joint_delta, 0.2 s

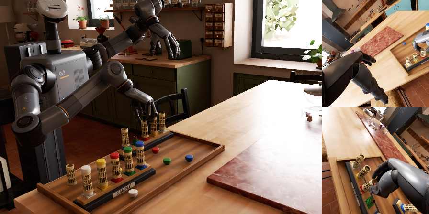R joints 40 54 -34 132 46 -90 51, 526 -111 123, 0 0 -100, 96 26 0, 21, tips 17 27 124, 25 65 124, 6 65 125, -13 40 64. L joints 90 85 -51 105 -84 83 -150, 504 161 334, 0 0 -100, -97 26 0, 96, tips 17 13 122, 29 -106 123, 6 -107 125, -18 -107 121. Torso joints 655. Camera 1048 -1196 549, -37 88 -30, 93 37 -4

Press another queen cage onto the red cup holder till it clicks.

R501500501499502500499504t500498500i500503500m500503500r500500501
